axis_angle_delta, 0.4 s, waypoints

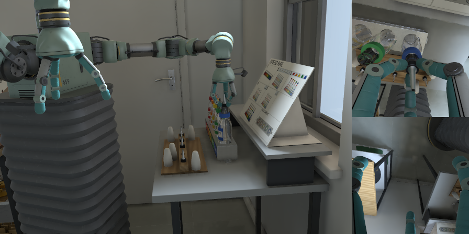R 377 -359 400, 0 0 -100, 0 100 0, 142, tips 0 -82 147, 71 41 147, -71 41 147. L 590 307 233, 0 0 -100, 87 -49 0, 18, tips 0 20 145, 12 -7 145, -15 -9 145. Base. Camera 828 -875 516, -35 90 -27, 94 34 -7

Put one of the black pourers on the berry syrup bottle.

right position: 0.0 0.0 0.0
left position: 0.0 0.0 -0.1; rotation: 0.33 -0.17 0.93 0.1; gripper: 2.8; thumb: 0.0 0.5 0.0; index: 0.5 -0.3 0.0; middle: -0.4 -0.2 0.0
base: 0.0 0.0 0.0
